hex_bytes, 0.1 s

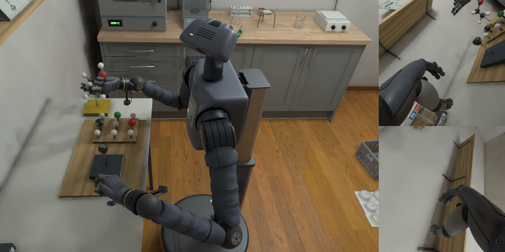R -421 720 1100, -97 -20 13, -9 -20 -98, 59, tips 15 10 124, 23 84 125, 6 84 125, -10 40 66, -22 39 60. L -255 834 605, -62 77 18, 52 57 -64, 58, tips 15 -10 124, 24 -83 125, 6 -83 125, -10 -40 66, -22 -39 60. Base. Camera 1038, 2 65 76, 100 -4 0

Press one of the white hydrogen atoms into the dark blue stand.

83D7AC7C17EC9758AB6308008008008008008008008008008008008008008008008577E485A85E8506E563C800800800800800800800800800800800800800800800800800800
